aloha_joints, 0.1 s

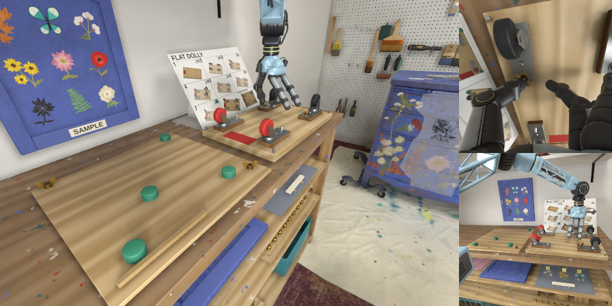R joints 19 63 -48 76 50 63 130, 633 -549 72, 2 -1 -100, -91 42 -2, 38, tips 0 -30 175, 30 125 157, 0 31 178, -30 124 157. Torso joints 497. Base. Camera 357 305 321, 42 -77 -48, -89 -46 -4
[0.335, 1.092, -0.838, 1.333, 0.866, 1.091, 2.275, 0.25, 0.000, -0.030, 0.175, 0.030, 0.125, 0.157, 0.000, 0.031, 0.178, -0.030, 0.124, 0.157, 0.497, 0.000, 0.000, 0.000]

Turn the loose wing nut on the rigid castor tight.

[0.335, 1.094, -0.844, 1.339, 0.860, 1.097, 2.287, 0.14, 0.000, -0.009, 0.168, 0.030, 0.125, 0.156, 0.000, 0.031, 0.178, -0.030, 0.124, 0.157, 0.497, 0.000, 0.000, 0.000]
